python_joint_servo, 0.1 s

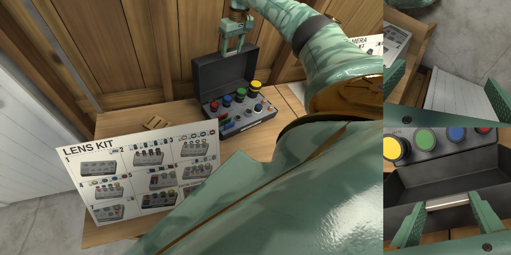R joints 66 63 -49 57 110 -118 43, 471 -600 1054, 0 -1 -100, 27 96 -1, 59. L joints 80 62 -66 127 139 -131 94, 363 267 1127, -1 1 -100, 30 95 1, 110. Torso joints 418. Base. Head -42 55. Camera 95 -49 1444, 43 -38 -82, -67 -74 0
right.servo_j([1.157, 1.106, -0.864, 0.990, 1.927, -2.056, 0.757])
right.gripper.move(0.059)
left.servo_j([1.391, 1.078, -1.148, 2.208, 2.430, -2.283, 1.637])
left.gripper.move(0.110)
torso.move(0.418)
base.move(0.000, 0.000, 0.000)
head.move(-0.734, 0.959)

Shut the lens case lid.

right.servo_j([1.138, 1.133, -0.861, 1.031, 1.951, -2.053, 0.772])
right.gripper.move(0.049)
left.servo_j([1.391, 1.079, -1.147, 2.210, 2.430, -2.282, 1.637])
head.move(-0.732, 0.958)
